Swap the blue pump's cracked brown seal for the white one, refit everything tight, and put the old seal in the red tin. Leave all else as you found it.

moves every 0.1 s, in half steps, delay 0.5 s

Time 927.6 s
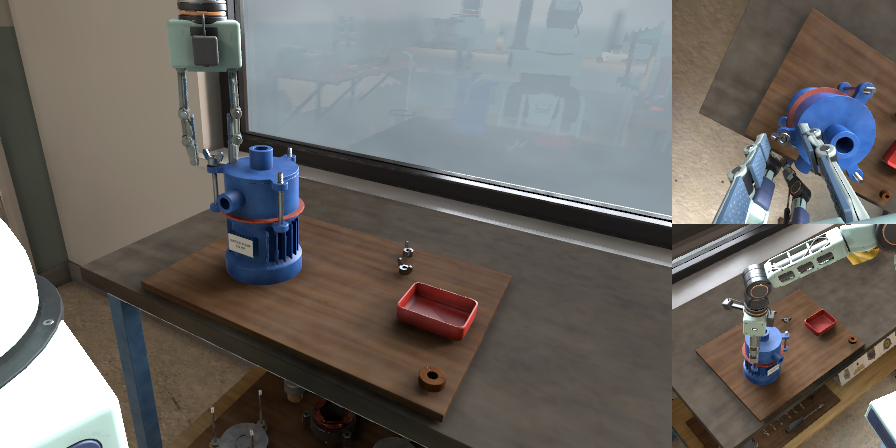C526 R456556423500600500594500533035e492452350

R500500500500618500500
R500500500500620500500
R500500500500622500500
R500500500500618500500
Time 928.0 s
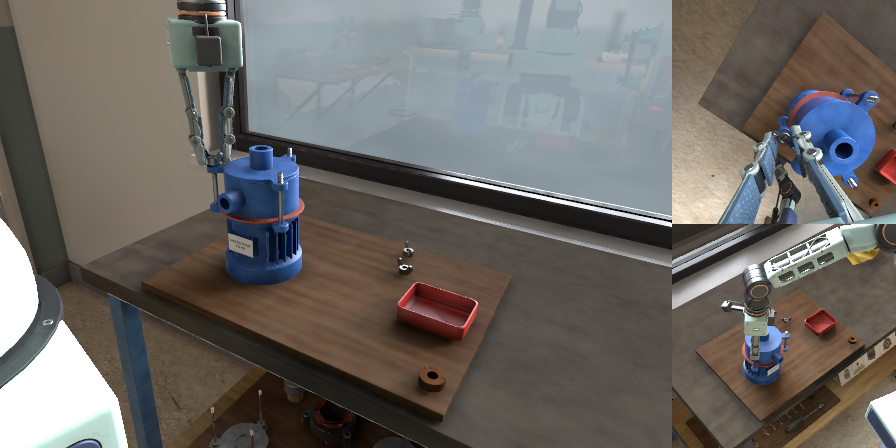C526 R456556422500600500598500521023e491451350

R500500500500620500500
R500500500500620500500
R500500500500618500500
R500500500500618500500
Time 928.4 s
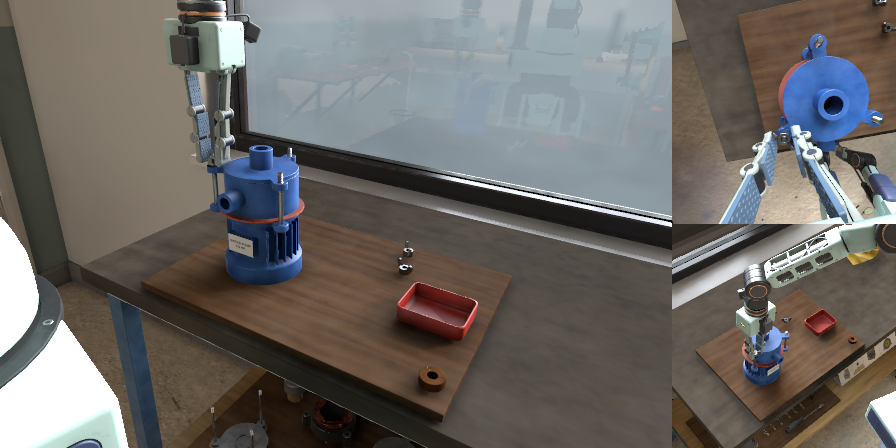C526 R456556422500600500570500428023e483445349

R500500500500616500500
R500500500500616500500
R500500500500618500500
R500500500500618500500
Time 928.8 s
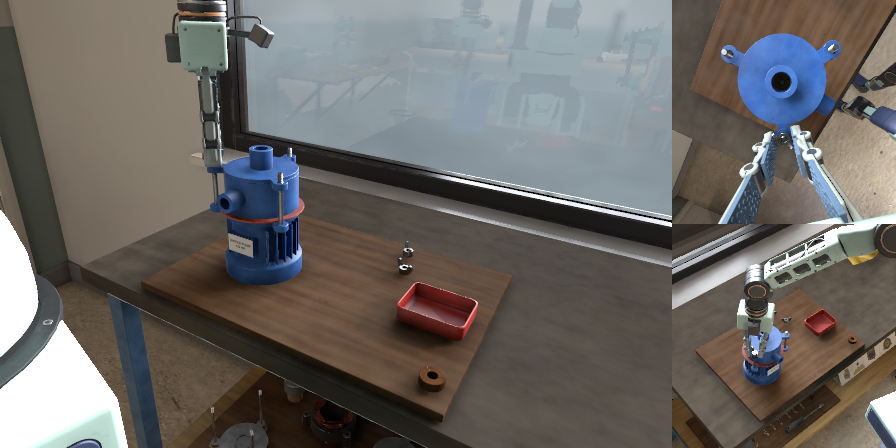C526 R456556422500600500498500400023e475441349

R500500500500620500500
R500500500500618500500
R500500500499618501500
R500500500499616501500
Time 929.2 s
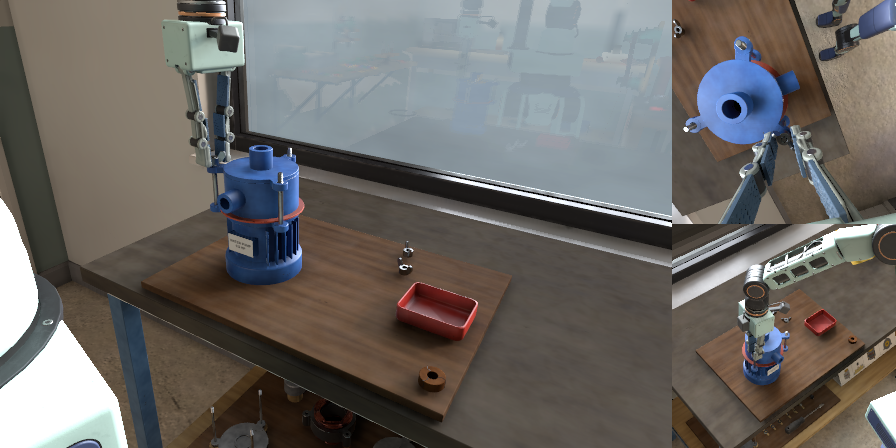C526 R456556422500600500421500439023e467438349

R500500500500618500500
R500500500500618500500
R500500500500616500500
R500500500500618500500
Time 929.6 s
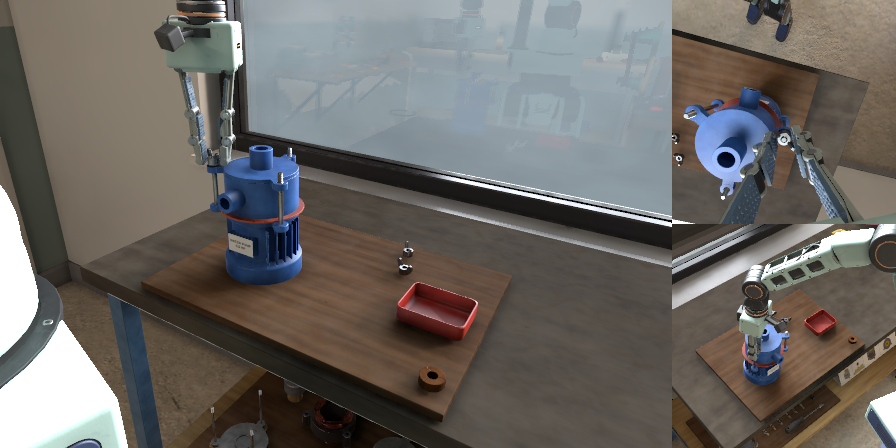C526 R456556422500600500403500524023e459437350

R500500500500618500500
R500500500500620500500
R500500500500616500500
R500500500500616500500
